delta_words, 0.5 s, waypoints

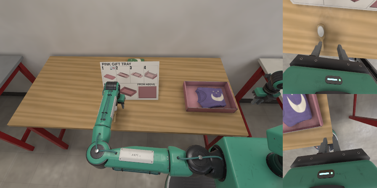R 666 791 480, 0 100 0, 100 0 -6, 19. L -192 879 525, 1 100 -1, 99 -1 -14, 54. Base. Camera 1777, -3 81 58, 100 4 0

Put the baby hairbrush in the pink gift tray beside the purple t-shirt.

R tipaway 0 L left 36 down 33 away 16 ccw 8 B500500500
